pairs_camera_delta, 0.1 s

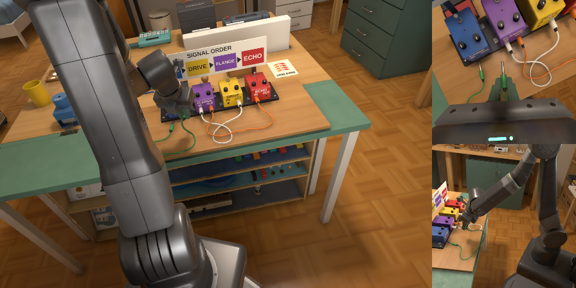R -102 -95 862, 19 41 89, 97 7 -24, 12. Camera 631, -13 -70 -70

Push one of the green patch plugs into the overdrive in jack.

position x=+45 y=+3 z=-6 rotation rx=-0.7 ry=-3.8 rz=-3.8 grip=-12
